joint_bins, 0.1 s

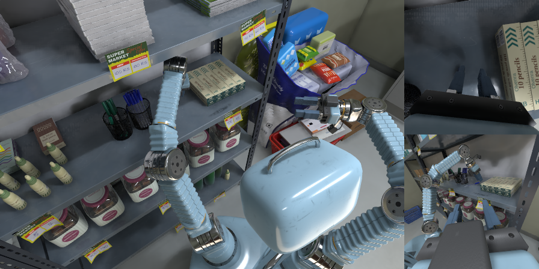R joints 18 3 25 93 65 80 -94, 439 -65 1013, 3 100 -8, 100 -3 3, 50. L joints 27 9 36 62 -37 87 -160, 520 398 944, 40 18 -90, 39 -92 -1, 32. Torso joints 254. Camera -208 144 1620, 61 13 -78, 17 -98 -3

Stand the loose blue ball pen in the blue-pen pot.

128 128 128 128 128 128 128 135 146 136 157 119 118 138 122 87 128
